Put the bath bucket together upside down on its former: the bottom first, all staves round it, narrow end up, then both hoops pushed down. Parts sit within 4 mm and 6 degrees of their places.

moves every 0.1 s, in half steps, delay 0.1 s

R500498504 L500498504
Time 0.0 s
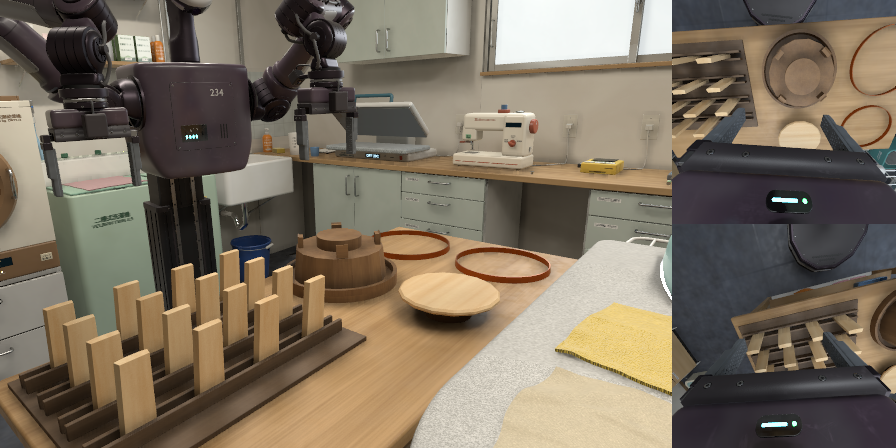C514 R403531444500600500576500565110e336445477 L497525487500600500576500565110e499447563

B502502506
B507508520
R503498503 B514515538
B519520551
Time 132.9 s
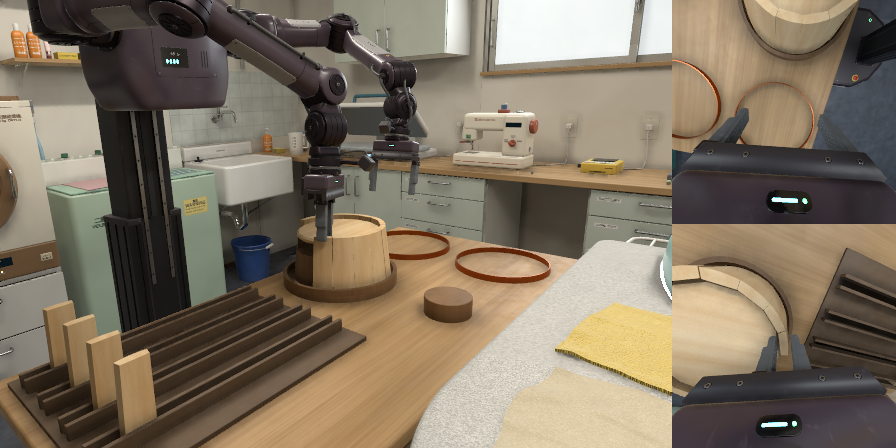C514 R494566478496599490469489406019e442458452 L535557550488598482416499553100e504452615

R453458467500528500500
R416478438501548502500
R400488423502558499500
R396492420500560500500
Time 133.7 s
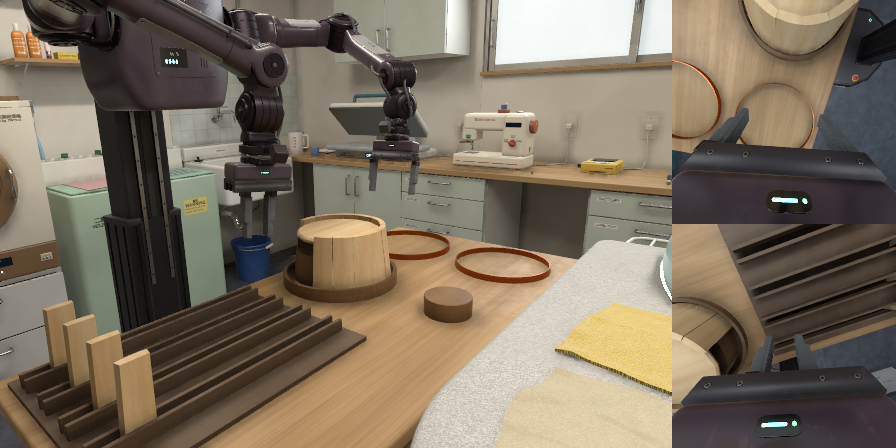C514 R462556454491599495417490446030e414453421 L535557550488598482416499554100e504452615

R398500424498560501500e385502456
R397502422500560500500e381500469
R399504421501560502500 Le503504492
R400508423501560502500
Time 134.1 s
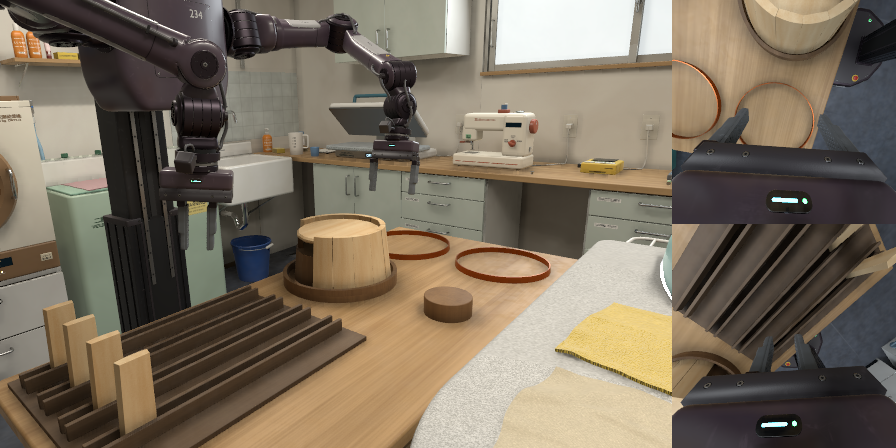C514 R440556437490599499401490489030e387453411 L535557550488598482416499553100e504452615

R398510425500560500500
R400508423498560501500
R400508425499558503500
R406508429500554500500
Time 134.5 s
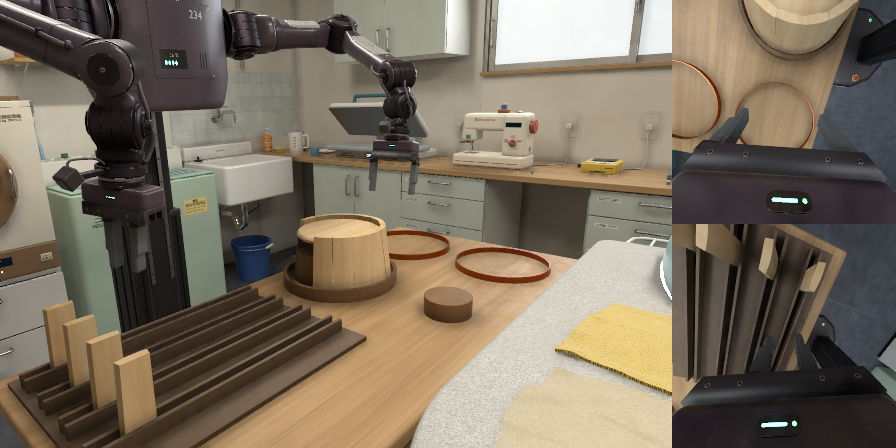C514 R418558420490599504407489535030e359456412 L535557550488598482416500553100e504453615

R428506446500542500500
R452504465498528501500
R478502483498514501500
hold
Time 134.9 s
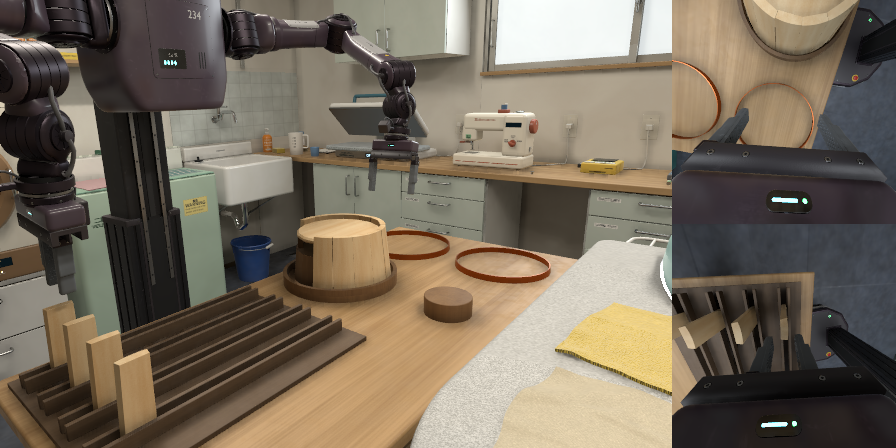C514 R402560408492599508422489562030e343458417 L535557550488598482416500553100e504453615

hold
R499498503
hold
hold
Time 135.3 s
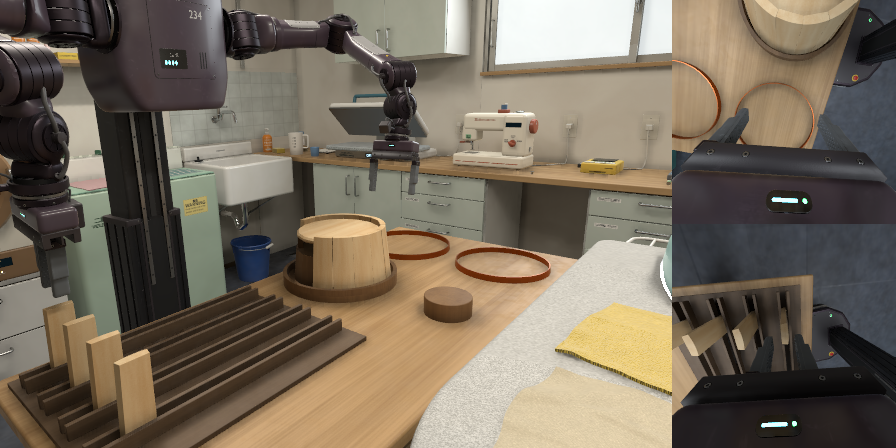C514 R401560406492599507425489565030e343458417 L535557550488598482416499553100e504453615

R499498503
R501498504
hold
hold
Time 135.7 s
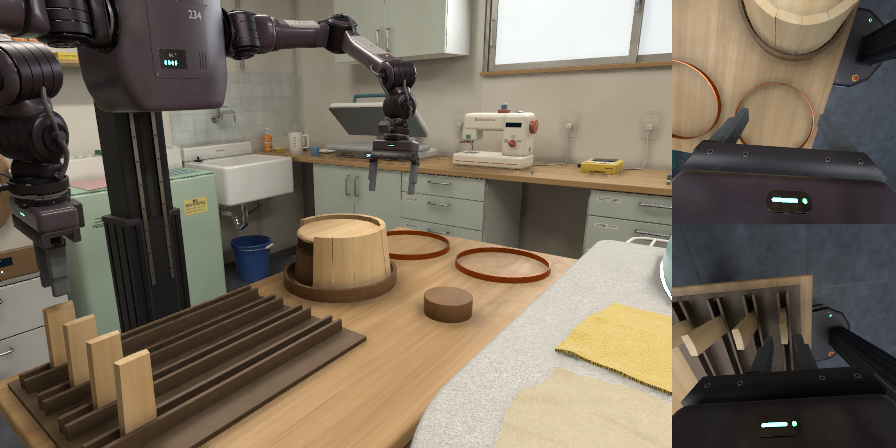C514 R401560407492599507425489565030e343458417 L535557550488598482416500553100e504453615

hold
R494516502
R493534503
R493534503
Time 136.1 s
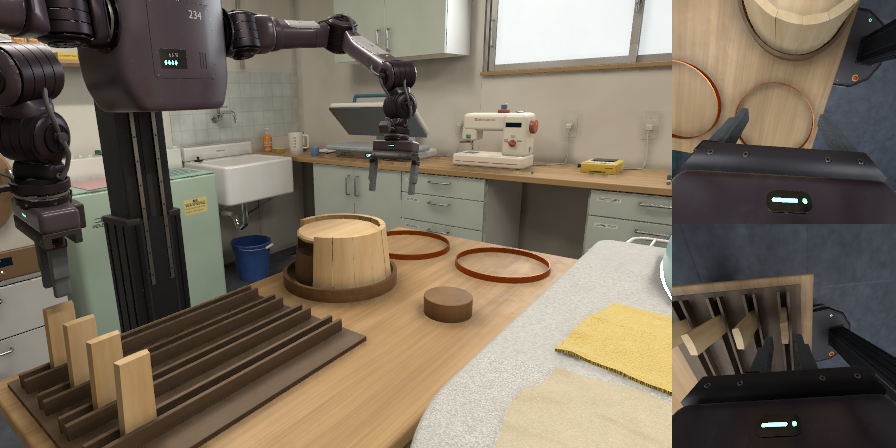C514 R401562407492599507425489565030e343458417 L535557550488598482416500553100e504453615

R495524504
R497514503
R499506503
hold
